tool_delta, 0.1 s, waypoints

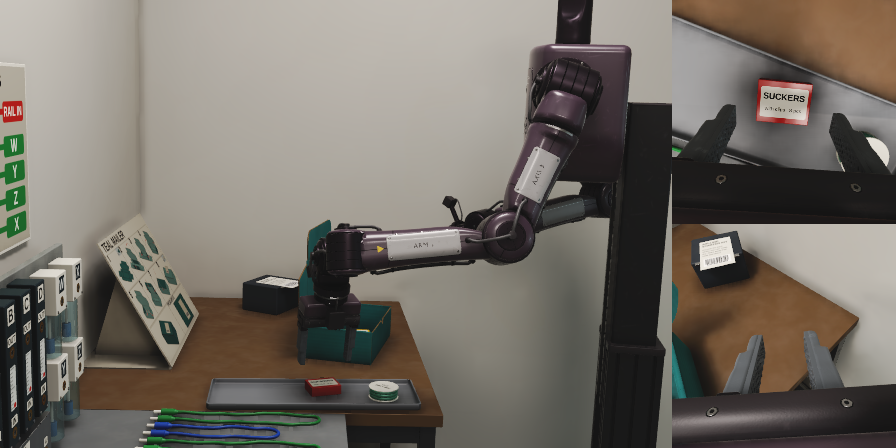R 220 410 2060, -65 50 57, 65 0 76, 34. L -7 510 1546, -7 98 17, 94 1 33, 83. Base. Camera 589, 0 16 99, 100 -3 0

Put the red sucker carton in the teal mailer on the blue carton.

R500500500501499500500 L497501537 B500500499
